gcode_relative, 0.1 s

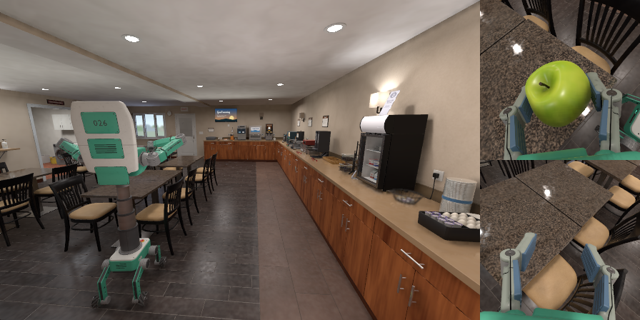R 515 -36 1236, 75 41 -52, 47 -88 -2, 60. L 463 268 1044, 56 -54 -62, -68 -73 2, 64. Base. Camera -1572 -1014 1556, 98 -2 -19, -2 -100 0

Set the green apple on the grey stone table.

T2 G91 G1 X3.2 Y2.3 Z-3.7 A0.4 B-0.5 C0.5 S54.9
